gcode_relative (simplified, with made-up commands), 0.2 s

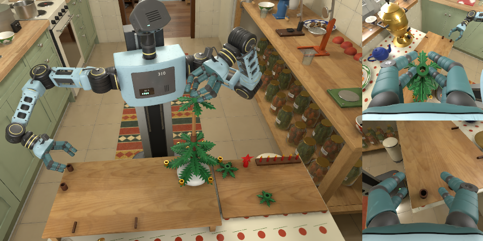R 321 -426 137, 36 73 -57, 90 -44 0, 68, tips 19 -42 131, 19 42 131, -19 43 131, -19 -42 131. L 478 79 481, 26 -77 -57, -95 -32 0, 18, tips 19 17 131, 19 -17 131, -19 -18 131, -19 18 131. Base. Camera 1089 -117 948, -72 18 -67, 26 97 -2

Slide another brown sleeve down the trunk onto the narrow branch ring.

T1 G91 G1 X0.9 Y-0.8 Z-7.8 A0.0 B0.0 C0.0 S52.8
T1 M100 (thumb) 0.0 12.2 0.0
T1 M100 (index) 0.0 -11.9 0.3
T1 M100 (middle) 0.0 -10.9 -0.1
T1 M100 (ring) 0.0 12.4 0.0
T2 G91 G1 X0.4 Y-2.5 Z-3.5 A-0.3 B0.0 C0.0 S17.6
